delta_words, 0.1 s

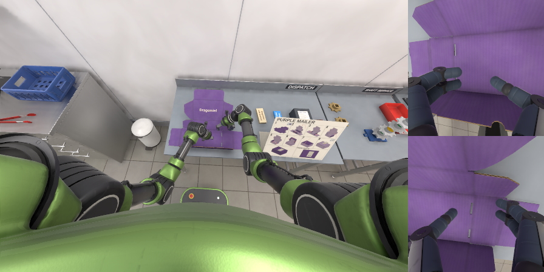R 150 881 496, -5 99 10, 99 4 14, 70, tips 0 -43 146, 12 43 147, -12 43 147. L -19 874 428, -19 92 33, 96 25 -15, 46, tips 0 32 130, 12 -30 130, -12 -31 131. Base. Camera 943, 0 90 44, 100 0 0

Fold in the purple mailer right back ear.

R right 28 down 2 away 19 tipaway 6 ccw 8 tipleft 3 open 6t500497500i500503500m500503500 L left 6 down 47 away 21 tipnear 3 ccw 8 tipright 5 close 1t500500500i500500500m500500500 B500500500
